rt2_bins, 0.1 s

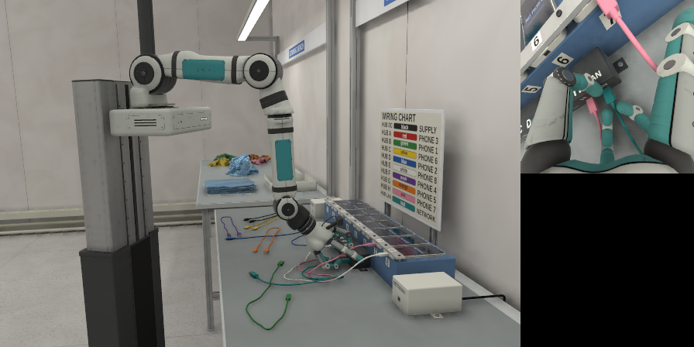R 644 74 877, 67 28 -69, -64 -26 -72, 32, tips 0 -24 133, 111 -36 130, 13 20 131, -14 19 131, -113 -37 129. Base. Camera 766 -1270 1366, -27 95 -16, 96 27 -3

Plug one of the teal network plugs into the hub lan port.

0 127 128 133 128 128 128 197 128 128 128 128 128 128 128 128 128 128 129 128 128 128 128 128 128 128
